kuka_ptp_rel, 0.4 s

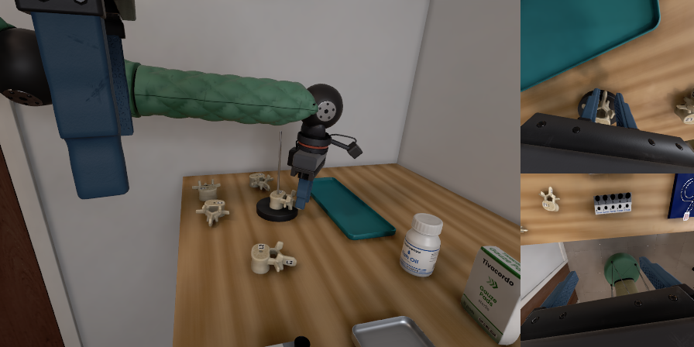R joints 71 23 -80 112 -105 99 -93, 637 77 289, 0 0 -100, 0 -100 0, 110. L joints 54 28 -51 53 51 -90 -30, 965 384 46, -7 6 -100, -71 -70 0, 27. Torso joints 883. Camera 659 -124 337, 34 87 -37, 93 -36 2

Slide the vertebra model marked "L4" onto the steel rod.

R: PTP_REL {A1 0.01, A2 -0.06, A3 -0.02, A4 -0.01, A5 -0.01, A6 0.03, A7 0.06}
L: PTP_REL {A1 2.46, A2 0.35, A3 0.09, A4 1.64, A5 0.16, A6 -3.30, A7 -2.05}
